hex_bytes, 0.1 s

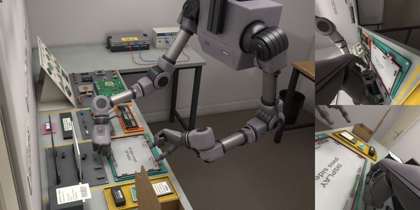R -170 956 1183, 2 100 -4, 16 -5 -99, 0, tips 16 36 108, 21 54 109, 5 45 65, -12 42 58, -28 39 53. L 33 877 1124, -81 53 -27, 32 1 -95, 53, tips 15 0 124, 25 -92 125, 5 -43 74, -11 -41 66, -27 -38 59. Base. Camera 978, 3 51 86, 100 -5 0

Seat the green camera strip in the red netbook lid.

85A7F381580F80B801FFF80080080080080080080080080080080080080080080080080080080080080073B800800800800800800800800800800800800800800800800800800
